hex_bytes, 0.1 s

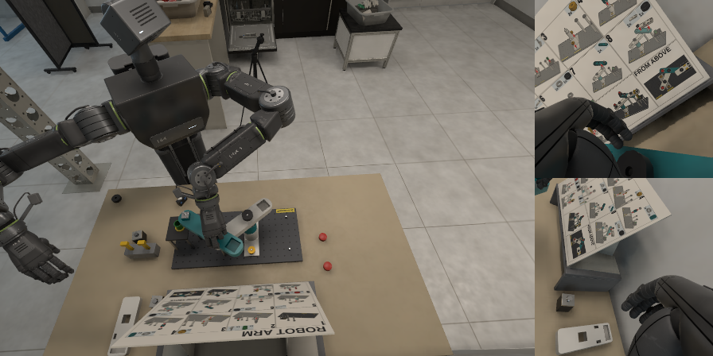R -542 611 191, 0 100 0, 74 0 -67, 68, tips 13 -1 104, 17 79 105, 3 80 105, -11 80 102, -23 78 91. L -182 690 287, -1 100 1, -22 -1 98, 45, tips 17 -8 105, 20 -66 105, 5 -66 105, -8 -34 56, -18 -33 50. Base. Camera 899, -2 81 59, 100 3 0

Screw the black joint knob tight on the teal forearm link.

8068017FD80080080028280080080080080080080080080080080080080080080080D8318068077FF78F7CA800800800800800800800800800800800800800800800800800800
